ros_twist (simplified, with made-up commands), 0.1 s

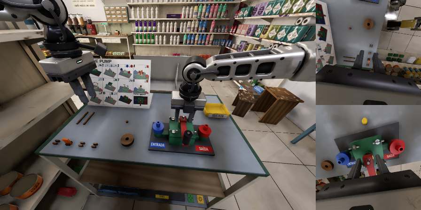R 426 -124 140, 5 -1 -100, -14 -99 0, 42. L 421 204 268, 1 0 -100, -97 22 0, 26. Base. Head -3 38. Camera 126 -4 452, 79 -4 -62, -5 -100 0

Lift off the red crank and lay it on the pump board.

right_twist: {linear: {x: 0.007, y: -0.002, z: -0.010}, angular: {x: 0.00, y: 0.00, z: 0.00}}
right_gripper: {position: 0.042}
left_twist: {linear: {x: 0.000, y: 0.000, z: 0.000}, angular: {x: 0.00, y: 0.00, z: 0.00}}
left_gripper: {position: 0.026}
cmd_vel: {linear: {x: 0.000, y: 0.000}, angular: {z: 0.00}}
head: {pan: 0.00, tilt: 0.00}
